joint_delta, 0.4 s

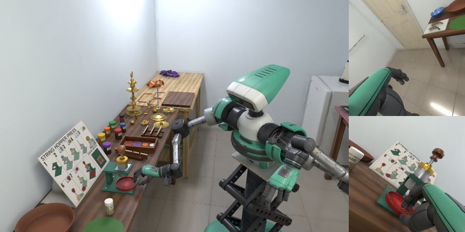R joints 69 39 -85 98 -10 -97 104, 620 -240 813, 48 -40 -78, 60 -50 63, 13, tips 15 33 124, 24 61 126, 6 61 125, -10 40 66, -21 39 59. L joints 148 107 -97 129 83 -96 31, 372 416 1072, 1 0 -100, -98 -19 -1, 77, tips 15 -1 124, 24 -93 126, 6 -93 126, -10 -41 66, -21 -40 59. Torso joints 192. Base. Camera 1067 933 1748, -45 -79 -41, -87 50 0

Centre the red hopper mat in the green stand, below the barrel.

R500503503490502514499499t500500500i500500500m500500500r500500500l500500501 Lt500500500i500499500m500500500r500500499l499500499 B500500500
